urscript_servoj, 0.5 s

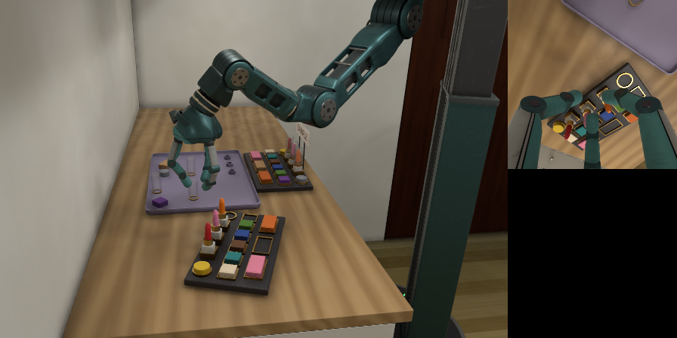R joints -55 50 72 -18 -86 -155, 441 463 127, 0 1 -100, -90 -44 0, 31, tips 0 -24 152, 20 12 152, -21 12 152. Torso joints 591. Base. Camera 90 1280 510, 25 -89 -37, -96 -28 2
servoj([-0.9636, 0.8644, 1.2593, -0.3117, -1.4927, -2.7103])
rq_move(201)
set_thumb([0.000, -0.024, 0.152])
set_index([0.020, 0.012, 0.152])
set_middle([-0.021, 0.012, 0.152])
set_torso([0.591])
set_base([0.000, 0.000, 0.0000])

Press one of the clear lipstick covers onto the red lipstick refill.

servoj([-0.7751, 0.7565, 1.3762, -0.5055, -1.6197, -2.4541])
set_index([0.021, 0.012, 0.152])
set_base([0.000, 0.000, 0.0001])
